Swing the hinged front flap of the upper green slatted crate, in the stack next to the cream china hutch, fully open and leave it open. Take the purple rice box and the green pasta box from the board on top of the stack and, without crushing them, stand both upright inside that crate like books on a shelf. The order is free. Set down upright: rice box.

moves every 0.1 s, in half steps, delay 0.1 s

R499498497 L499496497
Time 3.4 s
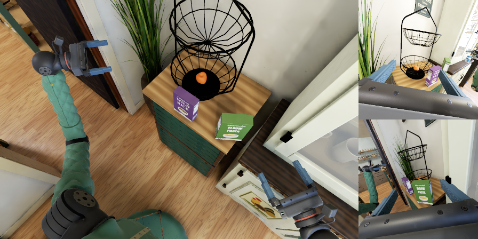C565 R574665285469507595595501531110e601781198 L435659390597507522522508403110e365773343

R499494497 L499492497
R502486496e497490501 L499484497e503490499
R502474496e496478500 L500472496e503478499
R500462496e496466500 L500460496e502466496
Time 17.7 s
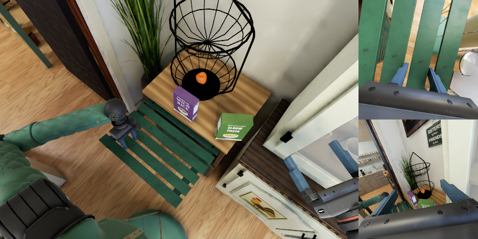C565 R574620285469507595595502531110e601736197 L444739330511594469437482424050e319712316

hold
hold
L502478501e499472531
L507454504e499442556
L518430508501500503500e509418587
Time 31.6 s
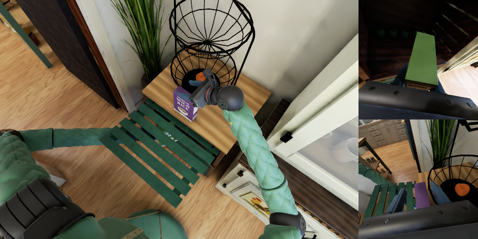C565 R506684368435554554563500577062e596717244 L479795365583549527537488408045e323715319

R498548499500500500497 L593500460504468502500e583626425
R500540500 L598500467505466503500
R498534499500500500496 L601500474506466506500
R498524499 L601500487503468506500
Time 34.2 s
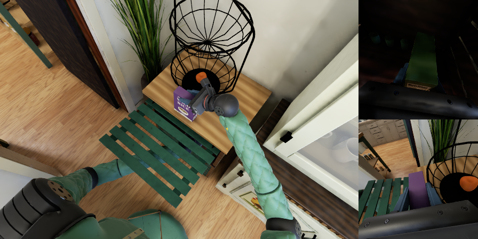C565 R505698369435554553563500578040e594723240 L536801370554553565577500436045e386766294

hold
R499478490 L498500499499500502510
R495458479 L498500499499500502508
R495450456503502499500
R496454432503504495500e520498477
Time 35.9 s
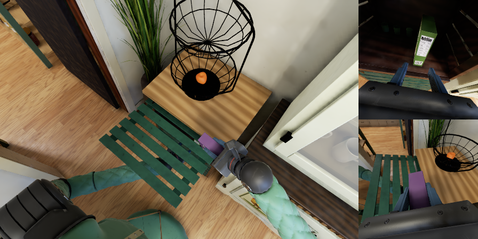C565 R529690310454561565568477570040e620716186 L510801346558554561573500431053e357760280

R553556424504500500500 L391500490501520498500e385416535
R554566427505500503500 L389500503501520498500e389406544
R549576436506500506500 L399500509500518500500e407410545
R544582444505500507500 L414498512500516500500e427420537
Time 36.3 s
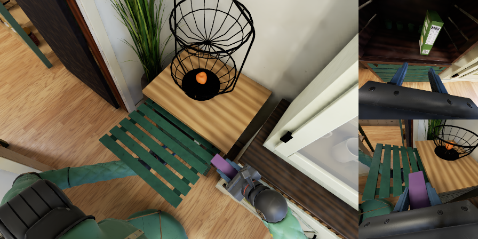C565 R541702293454559567568474569040e621712152 L487802343566554553562500422053e331742286

R539588453506502510500 L432498511500512500500
R534592459507504513500 L455498507500508500500
R528598465506506515500 L477500504
R522600473506506517500 L492498502
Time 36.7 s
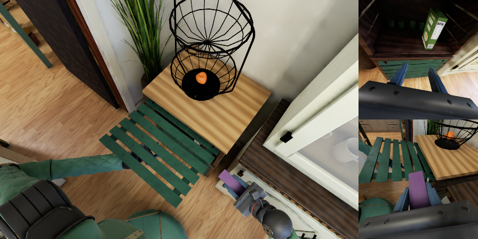C565 R549720283451552570570476567040e616706127 L472802345570554546555500416053e319728292

R517606482507508520500 L498498499
R511606488510512519500
R504606493512514520500
R497604501511518522500
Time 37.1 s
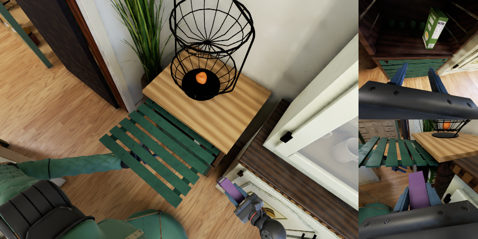C565 R553742279449541576577482561040e610708116 L471802345570554546555500416053e318728292

R492602510511520522500
R487600516511524522500
R480596523510528524500
R475584532510530524500
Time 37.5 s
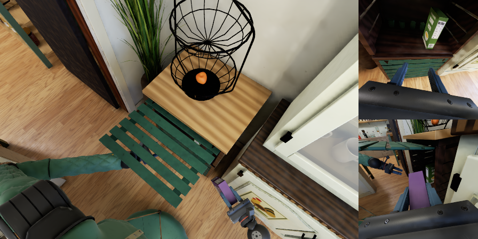C565 R552764281455526585587491549040e594724112 L471802345570554546555500416053e318728292

R472568539509532521500
R470556543506534519500
R469538547503534515500
R468528551501536514500
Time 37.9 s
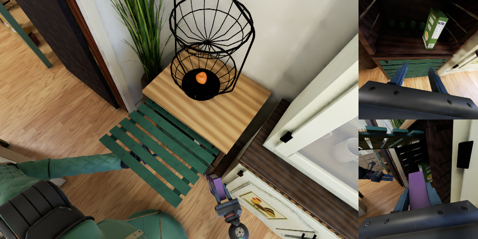C565 R547780289472516595596503528040e567746114 L471802345570554546555500416053e318728292

R469516556499536513500e510524560
R471510557498538512500e536516575
R472508560494538511500e535518586
R474504559492536507500e514528587
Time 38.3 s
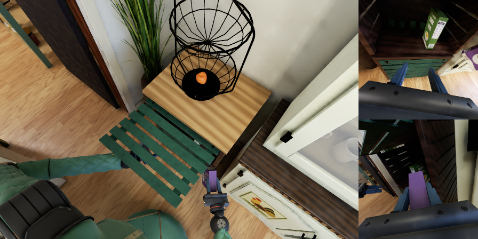C565 R541786300497515599599512501040e565752125 L471802345570554546555500416053e319728292

R478504561488534505500e488538587
R480504562485534503500e470542588
R485504560483532502500
R486504559482530504500
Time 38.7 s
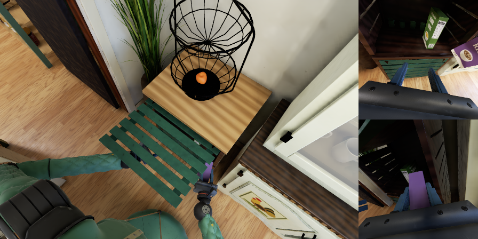C565 R537788313521523595596514475040e564759142 L471802345570554546555500416053e318728292

R491504550483524502500
R496502541486518501500
R499500522493510501500
hold
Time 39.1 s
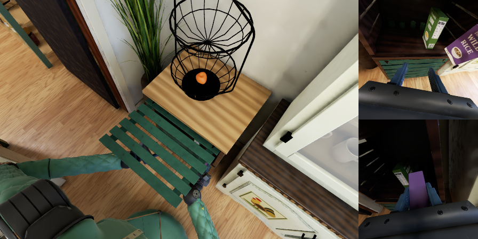C565 R535790324537535586589511457040e556766158 L471802345570554546555500416053e319728292

R501496498
hold
R501496498
hold
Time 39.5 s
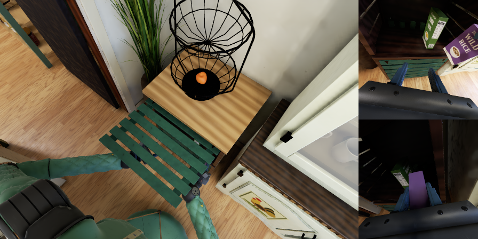C565 R534790325539536585589511455040e555767159 L471802345570554546555500416053e318728292

R501496498502500501497
hold
R501498498
hold
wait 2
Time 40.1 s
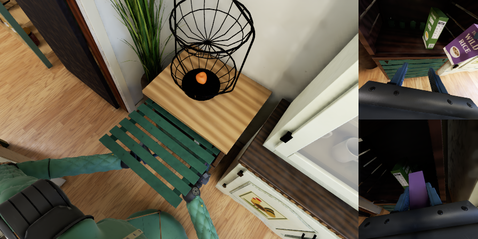C565 R535790325538535585589512455040e555767159 L471802345570554546555500416053e318728292

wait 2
R500498512496504500500
R502500529491510500500
R508502552486516501500
R517506569481520501500
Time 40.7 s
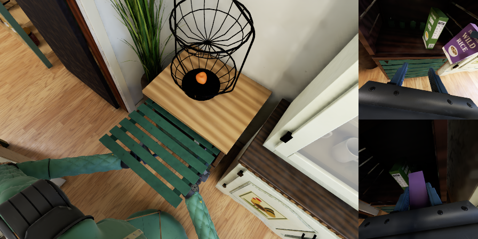C565 R535791329542539582586509451040e553768163 L471802345570554546555500416053e318728292

R527504583478520502500
R534502587481518501500
R538500580486512501500
R537500566490508501500
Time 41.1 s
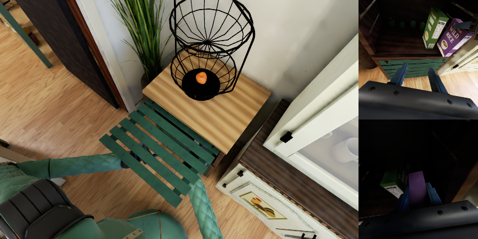C565 R541792347552550569579502439040e548770185 L471802345570554546555500416053e318728292

R534496551
R529494539497502501500
R527496531
R520498525
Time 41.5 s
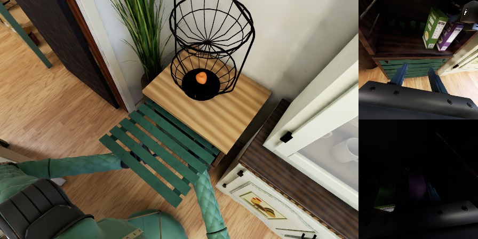C565 R548792357554553565577500436040e548768198 L471802345570554546555500416053e318728292

R519504520
R513506514
R507510508
R503508504
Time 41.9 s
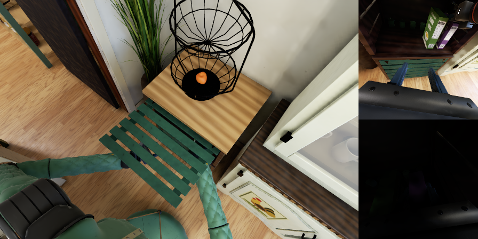C565 R551794361554553565577500436040e550766202 L471802345570554546555500416053e318728292

hold
hold
R499496497
hold
R499498497500502500508
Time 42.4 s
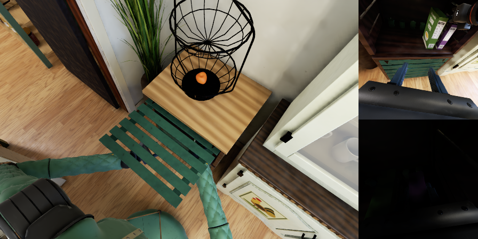C565 R552796362554553565577500436040e549766203 L471802345570554546555500416053e318728292

hold
R500496500500500500500
hold
hold
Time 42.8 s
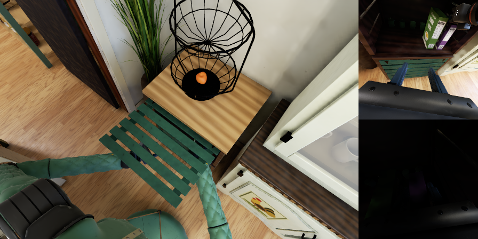C565 R552796362554554565577500436048e549766203 L471802345570554546555500416053e318728292

hold
R498496495
R487496482
R473496467
R455496445e476516457
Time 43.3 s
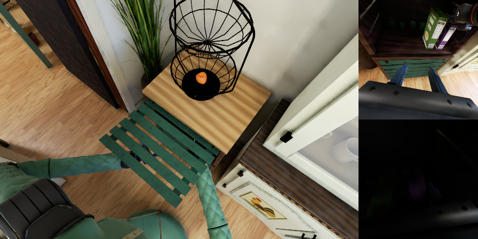C565 R550795360554554565577500436048e549767202 L471802345570554546555500416053e318728292

R442496427
R433498415
R428500410
R426504411
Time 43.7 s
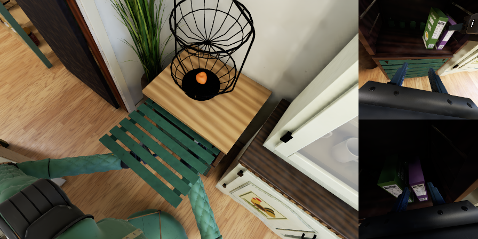C565 R537795345554554565577500436048e544770190 L471802345570554546555500416053e318728292

R429508413
R433508418
R444506428
R454506443
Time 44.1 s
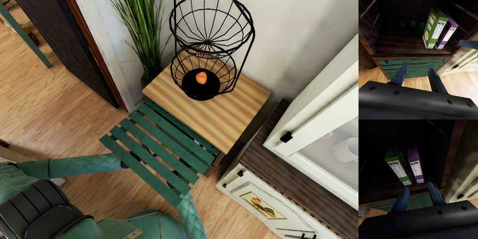C565 R523797327554554565577500436048e538772176 L471802345570554546555500416053e318728292

R469504460
R484500480
R495500493
hold
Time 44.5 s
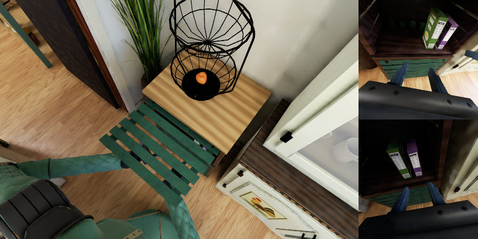C565 R517798320554554565577500436048e535773168 L471802345570554546555500416053e319728292

hold
hold
hold
hold
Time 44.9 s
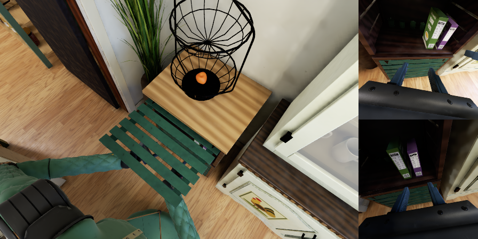C565 R517798320554554565577500436048e535773168 L471802345570554546555500416053e319728292

hold
hold
hold
